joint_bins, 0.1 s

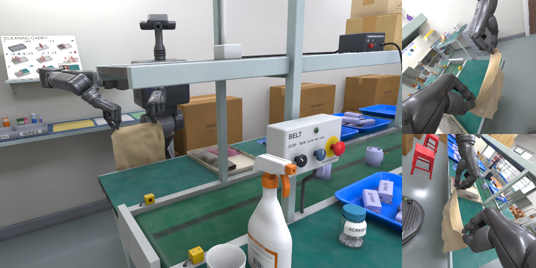R joints 78 107 -76 127 122 -54 -48, 301 -353 186, 4 6 -100, 54 84 7, 0, tips 16 39 123, 24 51 126, 5 41 122, -10 43 56, -22 42 51. L joints 98 -3 -92 118 51 -82 86, 300 -173 188, 5 -4 -100, -77 64 -7, 0, tips 15 -37 126, 23 -48 125, 7 -50 126, -10 -43 56, -22 -42 51. Torso joints 245. Base. Camera 1482 -620 461, -83 49 -27, 51 86 -5

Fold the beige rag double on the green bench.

127 122 128 124 126 129 130 0 128 128 128 128 128 128 128 128 128 128 128 128 128 128 128 127 130 127 125 127 132 124 0 128 128 128 128 128 128 128 128 128 128 128 128 128 128 128 128 128 128 128
